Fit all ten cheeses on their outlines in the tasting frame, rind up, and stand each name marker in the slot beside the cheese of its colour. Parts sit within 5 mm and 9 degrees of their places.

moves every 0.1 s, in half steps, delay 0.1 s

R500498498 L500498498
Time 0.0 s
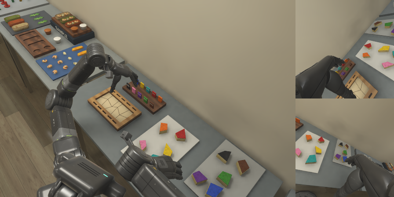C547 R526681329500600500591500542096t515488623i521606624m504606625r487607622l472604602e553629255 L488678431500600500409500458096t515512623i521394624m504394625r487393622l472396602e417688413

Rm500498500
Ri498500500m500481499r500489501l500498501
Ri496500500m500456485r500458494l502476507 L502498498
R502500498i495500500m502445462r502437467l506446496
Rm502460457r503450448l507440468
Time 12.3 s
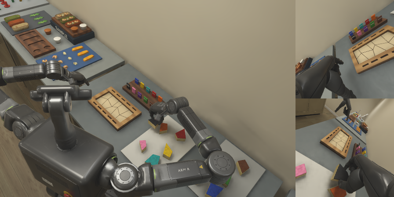C547 R526727425500600500434501575021t515522624i515571625m506546563r490543556l478542551e579681337 L424720466500600500439500421072t515512623i515394624m506457574r490460566l479461560e333673423

R366498562e459478619
R366496562
R366496562500498500500
R366498560
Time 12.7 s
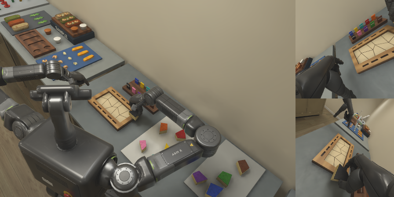C547 R500726437500600500433501575021t515522624i515571625m506546563r490543556l478542551e572676361 L424720466500600500439500421072t515512623i515394624m506457574r490460566l479461560e333672423

R371498558e416488609
R377498553e414484593
R399502546e423490574
R429508530e445500549
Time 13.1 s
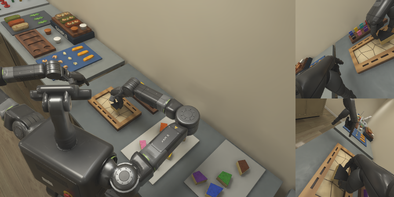C547 R474727449501600499433501574021t515522624i515571625m506546563r490543556l478542551e556674382 L424720466500600500439500421072t515512623i515394624m506457574r490460566l479461560e333673423

R463518517e468510528
R485522506502500502500
R500520500
R503514496
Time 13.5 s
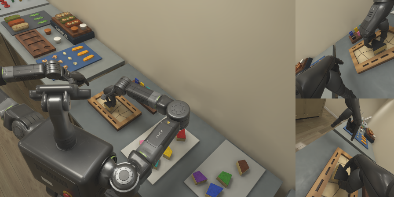C547 R467730453500600499433500574021t515522624i515571625m506546563r490543556l478542551e547675390 L424720466500600500439500421072t515512623i515394624m506457574r490460566l479461560e333672423

R502504498
R500502498
hold
hold
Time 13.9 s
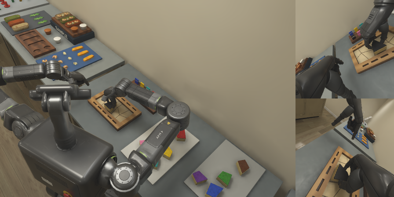C547 R467732453500600500433500574021t515522624i515571625m506546563r490543556l478542551e548676390 L424720466500600500439500421072t515512623i515394624m506457574r490460566l479461560e333672423

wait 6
R503496494
hold
hold
hold
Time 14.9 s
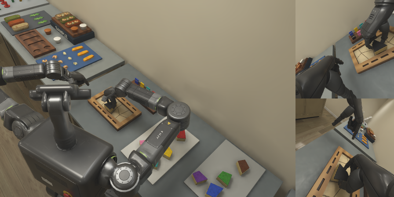C547 R467732452500600500433500574021t515522624i515571625m506546563r490543556l478542551e548676389 L424720466500600500439500421072t515512623i515394624m506457574r490460566l479461560e333672423

R502498498
R504500499502500502500
R504504499
R504508499
R501512496
